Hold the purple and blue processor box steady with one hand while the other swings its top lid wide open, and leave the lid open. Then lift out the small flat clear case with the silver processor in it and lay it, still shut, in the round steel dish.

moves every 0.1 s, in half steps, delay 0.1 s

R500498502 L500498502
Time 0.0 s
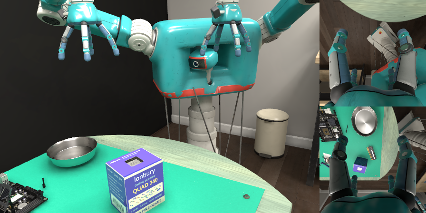C518 R451515423500600499598500518126t500427623i572500623m500572623r428500623e411481480 L548520438500600500401500483126t500573623i573500623m500427623r427500623e618476455

Lt500493503i496500502m500504502r504500502
Lt500469509i483500506m500517506r517500506
Lt500442506i465500509m500535509r535500509
Lt500424491i455500506m500545506r545500506
Lt500435480i460500502m500540502r540500502
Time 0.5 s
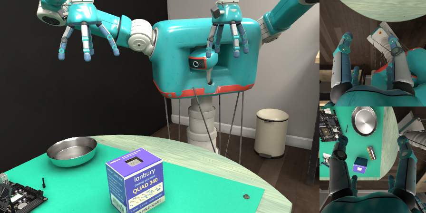C518 R451515423500600499598500518126t500427623i572500623m500572623r428500623e411481480 L548520438500600500401500483088t500543632i558500629m500442629r442500629e618476455

hold
Li492500499m500508499r508500499
Lt500496497i498500499m500500499r502500499
Lt500501500i495500493m500508492r505500493
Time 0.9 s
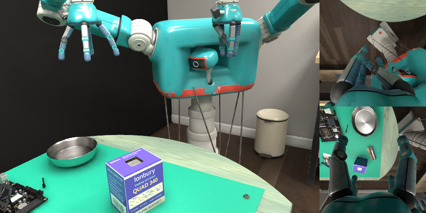C518 R451515423500600499598500518126t500427623i572500623m500572623r428500623e411481480 L548520438500600500401500483000t500482615i521500631m500476632r479500631e618476455

Lt500511507i494500479m500511478r506500479
Lt500518509i499500465m500505465r501500465
Li505500469m500503468r495500469
Lt500513506
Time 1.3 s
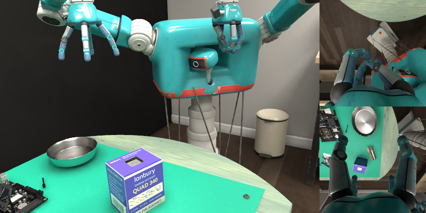C518 R451515423500600499598500518126t500427623i572500623m500572623r428500623e411481480 L548520438500600500401500483000t500486617i512500611m500477618r488500611e618476455

Li503500493m500498490r497500493
Lt500502500i503500497m500498495r497500497
Rt500501500i499500500m500499500r501500500
R504502494500492500500t500504501i494500502m500494502r506500502 Lm500499499
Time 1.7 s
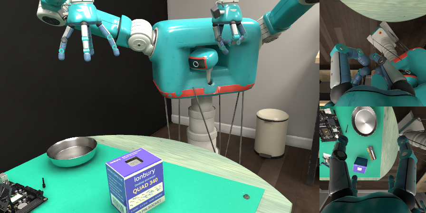C518 R451515423500600499598500518126t500427623i572500623m500572623r428500623e411481480 L548520438500600500401500483004t500499623i518500592m500482592r482500592e618476455

R510510484500482500500t500514504i480500505m500480505r520500505
R518522466500464500500t500505501i492500502m500492502r508500502 L500502498498504504500
R527536448500446500500t500512502i482500503m500482503r518500503 L500510492494508510500
R535546436500432500500t500493497i510500496m500510496r490500496 L502528480484518520500
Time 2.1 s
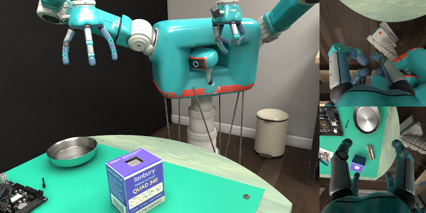C518 R453517419500600500595500532109t500437626i560500627m500560627r440500627e413479477 L547520438499600499401499484006t500500623i520500591m500481591r480500591e619476454

R539548429500428500500i512500496m500512496r488500496 L504546468476530530500
R539548429498428500500e543482437 L505556460468536536500
R539548429498426498500e547488435 L505562456463540540500
R537548432500426498500t500499500 L503564456459540541500
